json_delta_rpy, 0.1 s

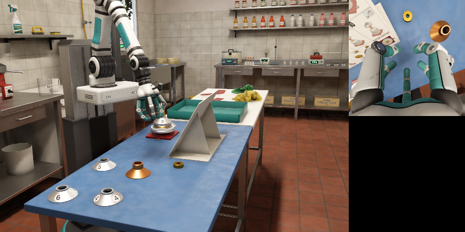R 465 -23 198, 34 -2 -94, -80 -54 -27, 54, tips 0 -35 146, 34 -11 146, 21 29 146, -21 28 147, -34 -11 147. Base. Camera 1499 -992 543, -66 71 -24, 73 68 -2

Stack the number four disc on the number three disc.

{"arm": {"position": {"x": 10.0, "y": -11.9, "z": -3.8}, "rotation": {"roll": 0.0, "pitch": -2.8, "yaw": -1.4}}}
